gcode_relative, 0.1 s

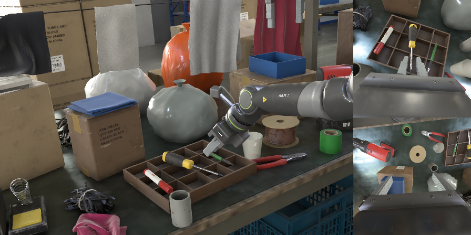R 599 38 1146, 0 0 -100, 0 100 0, 110. L 481 428 872, 64 20 -74, 32 -95 2, 22. Camera -281 950 1294, 82 -46 -33, -51 -85 -9

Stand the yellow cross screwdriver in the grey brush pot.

T2 G91 G1 X3.0 Y0.7 Z-4.0 A-0.2 B1.3 C0.3 S21.7
